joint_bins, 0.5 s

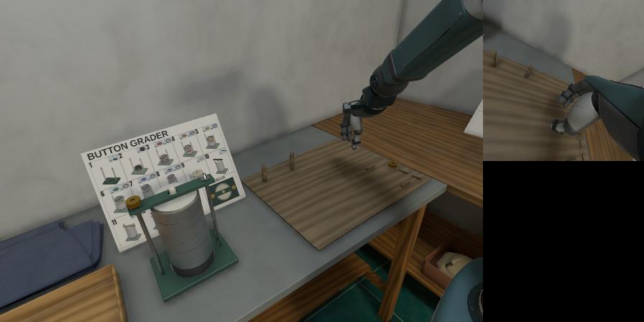R joints 42 14 116 13 5, 465 -337 189, 3 4 -100, 70 -71 0, 39, tips 14 20 124, 24 74 126, 7 74 126. Torso joints 592. Base. Camera 177 376 586, 63 -58 -51, -72 -68 -11

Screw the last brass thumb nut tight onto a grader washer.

164 168 95 121 121 103 128 128 128 128 128 128 128 128 128 128 128 128 128
